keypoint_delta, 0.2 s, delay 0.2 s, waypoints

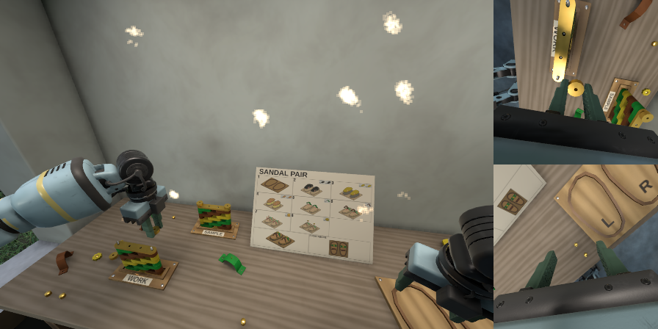R 348 370 177, 17 96 20, 76 1 -65, 66. L -276 385 362, -1 100 0, 20 0 98, 25. Base. Camera 550, 0 43 90, 100 0 0

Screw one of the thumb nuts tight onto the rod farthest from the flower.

R500499501 L510512467495500474505500522 B500500500
